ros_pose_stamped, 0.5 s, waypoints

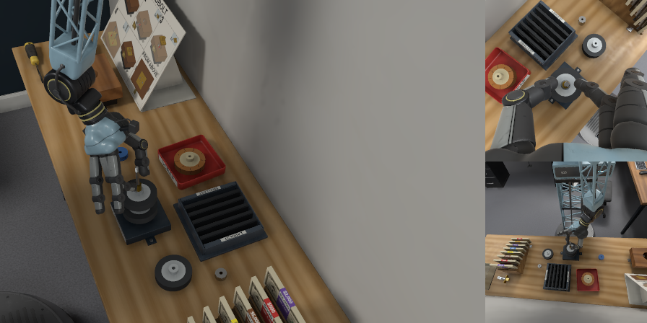R 525 -6 970, 33 -42 -84, -78 -62 0, 30, tips 0 -27 175, 30 110 169, 0 25 178, -30 112 167. Camera 297 -812 1944, 37 57 -74, 89 -45 9
pose: {position: {x: 0.5252, y: -0.0062, z: 0.9705}, orientation: {x: 0.864, y: -0.419, z: 0.252, w: 0.121}}
gripper: {position: 0.0296}
thumb: {thumb_x: 0.0000, thumb_y: -0.0275, thumb_z: 0.1752}
index: {index_x: 0.0303, index_y: 0.1098, index_z: 0.1691}
middle: {middle_x: 0.0000, middle_y: 0.0254, middle_z: 0.1777}
ring: {ring_x: -0.0303, ring_y: 0.1124, ring_z: 0.1669}

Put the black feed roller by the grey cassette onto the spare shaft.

pose: {position: {x: 0.5247, y: -0.0197, z: 1.0380}, orientation: {x: 0.872, y: -0.402, z: 0.254, w: 0.115}}
gripper: {position: 0.0723}
thumb: {thumb_x: 0.0000, thumb_y: -0.0512, thumb_z: 0.1753}
index: {index_x: 0.0303, index_y: 0.1236, index_z: 0.1583}
middle: {middle_x: 0.0000, middle_y: 0.0478, middle_z: 0.1778}
ring: {ring_x: -0.0303, ring_y: 0.1243, ring_z: 0.1575}
